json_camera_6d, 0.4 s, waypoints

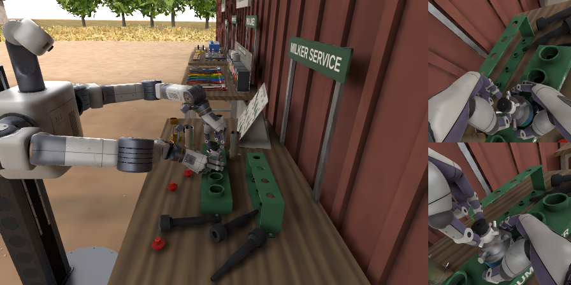R -1 81 1127, 66 18 73, 66 33 -67, 83, tips 15 -3 124, 24 96 126, 7 96 125, -10 41 61, -22 40 56. L 5 14 1100, -1 90 43, -88 -22 43, 24, tips 15 -20 124, 15 -74 126, 6 -43 74, -10 -41 66, -21 -39 60. Base. Camera 641, 1 -90 -43
{"right": {"position": [-0.001, 0.081, 1.127], "rotation": [0.364, -0.926, -0.097, 0.660, 0.330, -0.675], "gripper": 0.083, "thumb": [0.015, -0.003, 0.124], "index": [0.024, 0.096, 0.126], "middle": [0.007, 0.096, 0.125], "ring": [-0.010, 0.041, 0.061], "little": [-0.022, 0.040, 0.056]}, "left": {"position": [0.005, 0.014, 1.100], "rotation": [-0.478, 0.376, -0.794, -0.878, -0.216, 0.427], "gripper": 0.024, "thumb": [0.015, -0.020, 0.124], "index": [0.015, -0.074, 0.126], "middle": [0.006, -0.043, 0.074], "ring": [-0.010, -0.041, 0.066], "little": [-0.021, -0.039, 0.060]}, "base": [0.000, 0.000, 0.000]}

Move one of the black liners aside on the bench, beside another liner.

{"right": {"position": [-0.002, 0.080, 1.126], "rotation": [0.364, -0.926, -0.097, 0.660, 0.330, -0.675], "gripper": 0.083, "thumb": [0.015, -0.003, 0.124], "index": [0.024, 0.096, 0.126], "middle": [0.007, 0.095, 0.125], "ring": [-0.010, 0.041, 0.066], "little": [-0.022, 0.040, 0.059]}, "left": {"position": [0.005, 0.012, 1.099], "rotation": [-0.478, 0.376, -0.794, -0.878, -0.216, 0.427], "gripper": 0.024, "thumb": [0.016, -0.020, 0.124], "index": [0.015, -0.073, 0.126], "middle": [0.006, -0.043, 0.075], "ring": [-0.010, -0.041, 0.066], "little": [-0.021, -0.039, 0.060]}, "base": [0.000, 0.000, 0.000]}
